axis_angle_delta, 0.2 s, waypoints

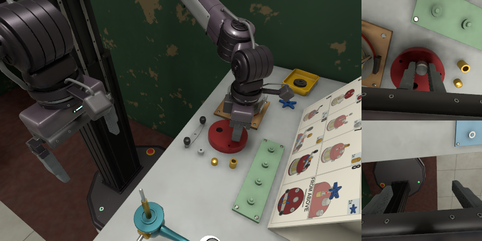R 209 -243 177, 0 0 -100, 0 -100 0, 110. L 393 54 37, 0 0 -100, 27 -96 0, 22. Base. Camera 485 -369 489, -39 60 -70, 86 51 -3

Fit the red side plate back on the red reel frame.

right position: 0.0 0.0 0.0; rotation: -0.83 0.56 0.06 0.1
left position: -0.2 2.2 9.0; rotation: -0.18 -0.32 0.93 0.5; gripper: 0.0
base: 0.1 0.0 0.0
